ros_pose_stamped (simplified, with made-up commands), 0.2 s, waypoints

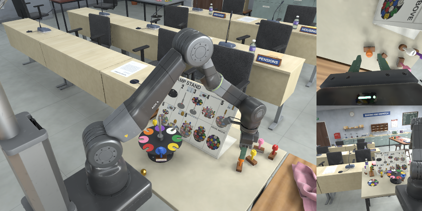R 564 -284 101, 0 0 -100, 90 43 0, 48. Base. Camera -223 -562 850, 59 59 -55, 70 -71 -2
pose: {position: {x: 0.5645, y: -0.2844, z: 0.1015}, orientation: {x: -0.535, y: -0.845, z: 0.001, w: 0.002}}
gripper: {position: 0.0483}
base: {forward: 0.0000, left: 0.0000, turn_left: 0.000}

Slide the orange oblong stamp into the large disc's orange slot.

pose: {position: {x: 0.5661, y: -0.2862, z: 0.0940}, orientation: {x: -0.536, y: -0.844, z: 0.002, w: -0.001}}
base: {forward: 0.0005, left: -0.0005, turn_left: 0.001}
